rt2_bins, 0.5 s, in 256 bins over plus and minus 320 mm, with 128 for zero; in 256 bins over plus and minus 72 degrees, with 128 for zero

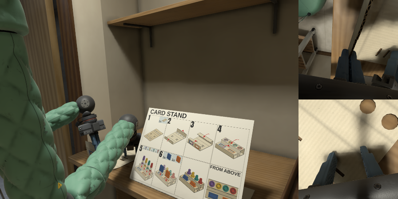R 659 10 18, 34 34 -88, 70 -71 0, 45. L 511 73 85, -3 -34 -94, 100 -9 0, 2. Base. Camera -34 -711 464, 75 63 -18, 63 -77 -6

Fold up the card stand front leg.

0 128 128 128 128 128 128 152 120 128 124 128 132 128 254 128 128 128
